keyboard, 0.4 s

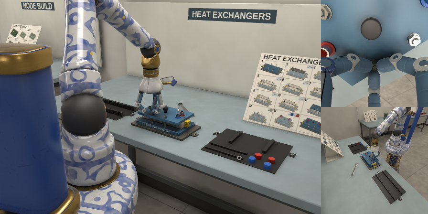R -36 428 1072, 1 100 1, -27 1 -96, 9, tips 0 -12 132, 11 6 132, -11 6 132. Base. Camera 496, 0 35 94, 100 1 0

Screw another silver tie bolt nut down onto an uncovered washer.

> r1 q43 z5 thumb 0 -1 0 index 1 0 0 middle -1 0 0
